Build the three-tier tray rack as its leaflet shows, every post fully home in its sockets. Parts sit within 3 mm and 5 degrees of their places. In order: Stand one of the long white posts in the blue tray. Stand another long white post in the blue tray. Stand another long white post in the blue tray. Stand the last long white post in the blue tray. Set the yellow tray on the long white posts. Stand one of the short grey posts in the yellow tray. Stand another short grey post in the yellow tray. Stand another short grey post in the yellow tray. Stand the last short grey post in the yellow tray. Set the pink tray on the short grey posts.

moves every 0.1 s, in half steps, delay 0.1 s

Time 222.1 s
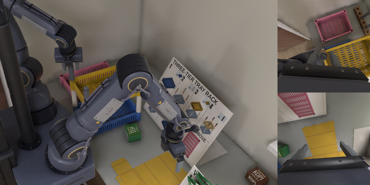C542 R541790467500600500542500409110e501666449 L434743554497594534599500511041e365657551

L544450571496518503500
L558478587496526503500
L565502590496530503500
L567512592496530501500
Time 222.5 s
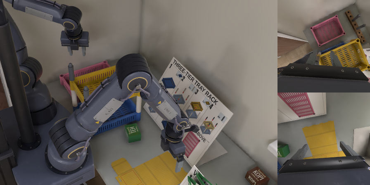C542 R541790467500600500542500409110e501666449 L444734569500595531600501496044e371655550

L568518588498530500500
L570524587498530500503
L574532585496532501500
L574536583496532501500
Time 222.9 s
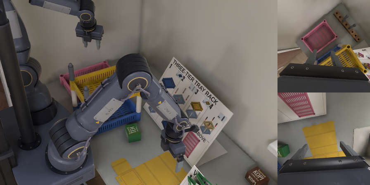C542 R541790467500600500542500409110e501666449 L458738587505596528597502475047e387653553

L573538579496532501500
L573540577496530501500
L573546577496530501500
L570548573496530501503
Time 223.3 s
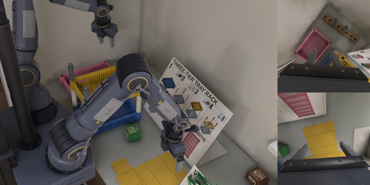C542 R541790467500600500542500409110e501666449 L473746603509597523589503455047e406657560

L572550573496532501500
L574552571496532501500
L570556569496530501500
L568558570496530501500
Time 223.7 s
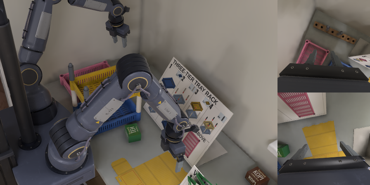C542 R541790467500600500542500409110e501666449 L488757619512598517577502436050e422668572

L568560568496530501500
L568562568496530501500
L561562560496524501500
L547562552498516500500
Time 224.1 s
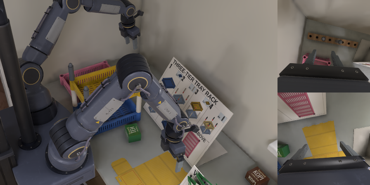C542 R541790467500600500542500409110e501666449 L502769633513598511562501422050e435687584

L528558530500508498500
L512548511
L502528498
hold
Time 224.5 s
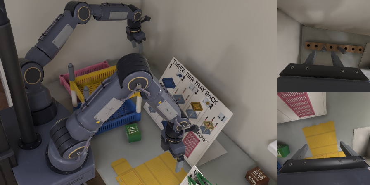C542 R541790467500600500542500409110e501666449 L507780639514598510558500418050e440697587

L498500498
hold
L500502498
L502524500
L502548500
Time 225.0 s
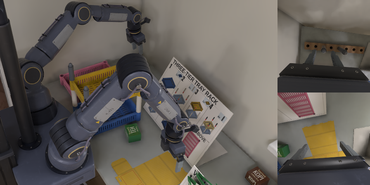C542 R541790467500600500542500409110e501666449 L507782639515598510558500418050e440698587

L500566500
L498568500
L498566498
L500552498
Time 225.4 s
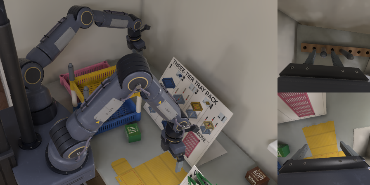C542 R541790467500600500542500409110e501666449 L507795639514598510558500418050e442705589

L500530498
hold
hold
L498498498500500500460
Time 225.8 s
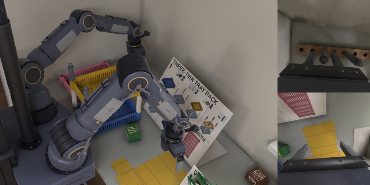C542 R541790467500600500542500409110e501666449 L508800639514598510558500418050e443708590

L498498498500500500460
L498498498500500500460
L498498498500500500460
L498498498500500500469
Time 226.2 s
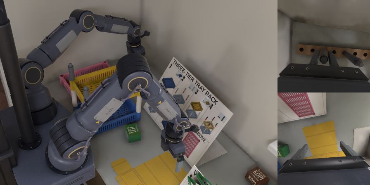C542 R541790467500600500542500409110e501666449 L508800639514598510558500418022e443708590

hold
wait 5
L498474498
L499448494
L500422472
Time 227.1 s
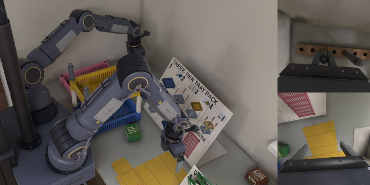C542 R541790467500600500542500409110e501666449 L508797639514598510558500418022e442704589

L501412445
L501408429
L500408423
L498412426
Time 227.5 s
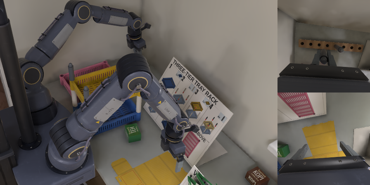C542 R541790467500600500542500409110e501666449 L508780628515598510558500418022e438688582

L500410423
L499412421
L501414419
L499418415
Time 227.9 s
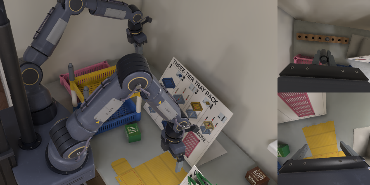C542 R541790467500600500542500409110e501666449 L508762612515598510558500418022e433674572

L500422413
L500426409
L500430407
L501438401
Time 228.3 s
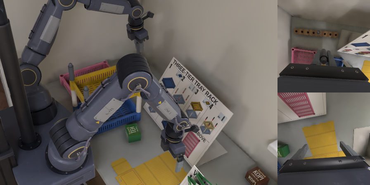C542 R541790467500600500542500409110e501666449 L509746594515598510558500418022e428665563

L500446397
L500456393
L499462389
L501474387
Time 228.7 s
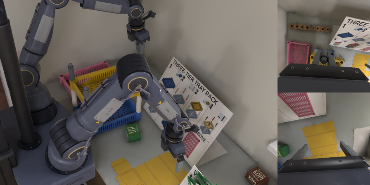C542 R541790467500600500542500409110e501666449 L509736573514598510558500419022e424660554

L501486387
L500498393
L498508409
L498522442
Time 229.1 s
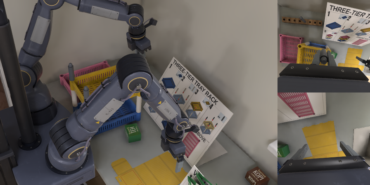C542 R541790467500600500542500409110e501666449 L509734550514598510558500419022e425657547

L499532476
L499526494
hold
hold
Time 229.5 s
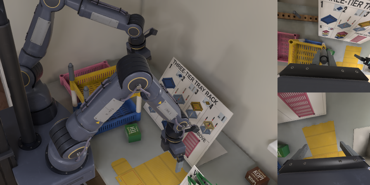C542 R541790467500600500542500409110e501666449 L510739545514598510558500418022e427658546

hold
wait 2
L496498503
hold
hold
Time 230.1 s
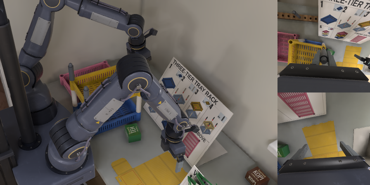C542 R541790467500600500542500409110e501666449 L510739545514598510558500418022e426658546

hold
L498520502
L501540504
L501548504
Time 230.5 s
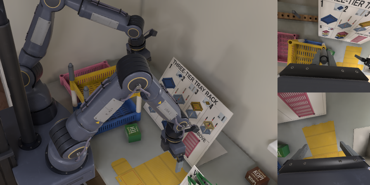C542 R541790467500600500542500409110e501666449 L510743546514598510558500418022e428658546

L500542502
L498538500
L496532501
L496520501
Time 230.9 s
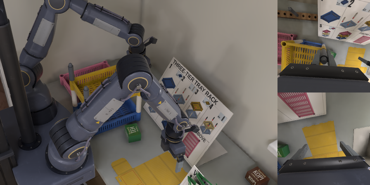C542 R541790467500600500542500409110e501666449 L510751546514598510558500418022e431660546

hold
L496506501
hold
L496506501500500502523
hold
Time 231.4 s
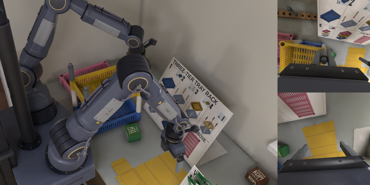C542 R541790467500600500542500409110e501666449 L510751546514598510558500418022e431660546

hold
L496506501500500500500
hold
hold
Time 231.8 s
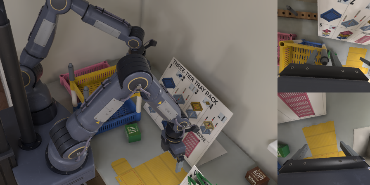C542 R541790467500600500542500409110e501666449 L510753546514598510558500418045e431660546

hold
L498498500
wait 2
R498498500 L498470500
L498440502
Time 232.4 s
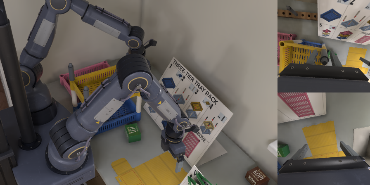C542 R541790467500600500542500409110e501666449 L510751546514598510558500418045e431660546

L504414512
L512412527
L524432555
L529464583500500500503
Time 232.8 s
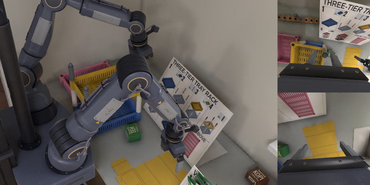C542 R541790467500600500542500409110e501666449 L513734551515598510558500418045e428659548

L528494601
L522514606
L514532603
L508542602500500500505
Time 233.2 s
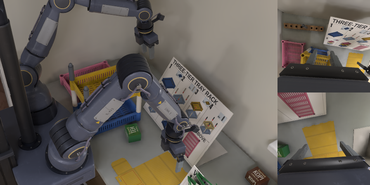C542 R541790467500600500542500409110e501666449 L518736572514599510558500418045e433664555

L503550596
L500558593
L498562589
L498566587
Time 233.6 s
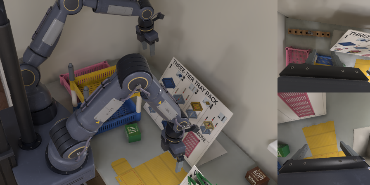C542 R541790467500600500542500409110e501666449 L519748592514599509558500418050e438671563

L497568583
L497572581
L500572577
L502574574
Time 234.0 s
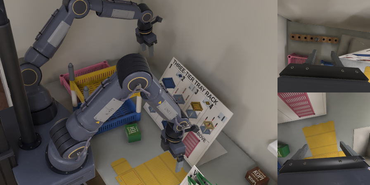C542 R541790467500600500542500409110e501666449 L519765611514599509558500418050e442681572

L505574568
L507568554
L504556530
L501546510
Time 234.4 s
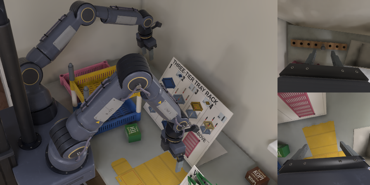C542 R541790467500600500542500409110e501666449 L520777620514599509558500418050e447693578

L498526500
hold
hold
hold
hold
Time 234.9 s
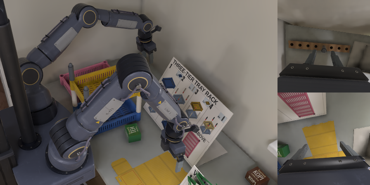C542 R541790467500600500542500409110e501666449 L520781620514599510558500418050e448695579

hold
L499498496
hold
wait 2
L500522500
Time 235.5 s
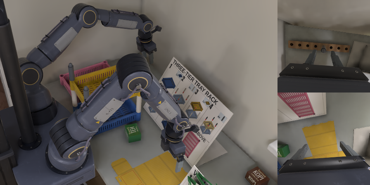C542 R541790467500600500542500409110e501666449 L520781620514599510558500418050e448695578

L502548500
L502570500
L500570500
L498564498
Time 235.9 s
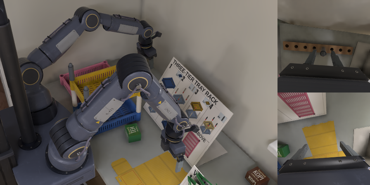C542 R541790467500600500542500409110e501666449 L521793620514599510558500418050e450701580

L498554498
L498530498
L498510500
hold
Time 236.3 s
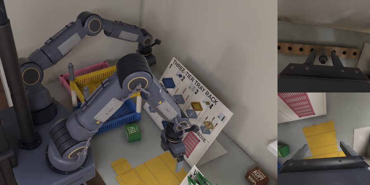C542 R541790467500600500542500409110e501666449 L521800620514599510558500418050e452705580

L498498500500500500460
L498498498500500500460
L498498498500500500460
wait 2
L498498500500500500465
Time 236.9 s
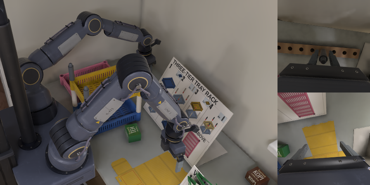C542 R541790467500600500542500409110e501666449 L521800620514599510558500418022e452705580

hold
hold
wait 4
L498476498
L495450497
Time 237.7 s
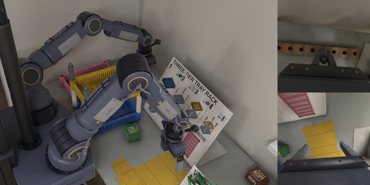C542 R541790467500600500542500409110e501666449 L521799620514599510558500418022e452705580

L486422484502494498500e477442491
L472412470500486500500
L460406455500480500500
L455410448500478500500
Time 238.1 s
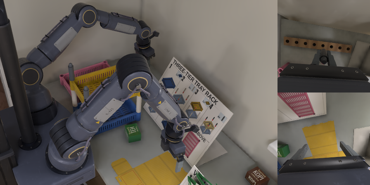C542 R541790467500600500542500409110e500666449 L516782614514598511564500423022e445689576

L452416446500478500500
L450416446498476502500
L448416444498476502500
L450416444498476502500
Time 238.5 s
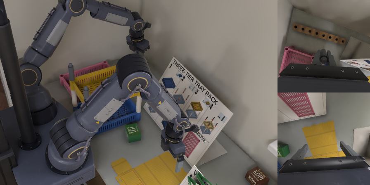C542 R541790467500600500542500409110e500666449 L507765603512598513576500435022e435672567

L450416444500478500500
L448416444500476500500
L448416442500476500500
L448418444498476502500
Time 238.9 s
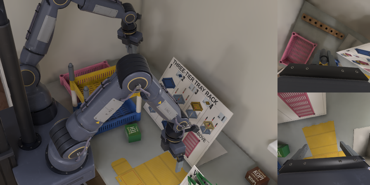C542 R541790467500600500542500409110e501666449 L497748592510598515586500448022e422661558

L452424446498480502500
L457438453500484502500
L472476470
L486508486
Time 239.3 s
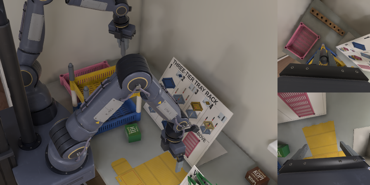C542 R541790467500600500542500409110e501666449 L489736583508598516591500458022e412655553

L495518497
hold
hold
hold
L500520500
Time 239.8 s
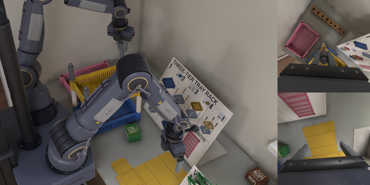C542 R541790467500600500542500409110e501666449 L488739583507598516591500458022e412655553

L502542502
L502548502
L500540500
L498536498
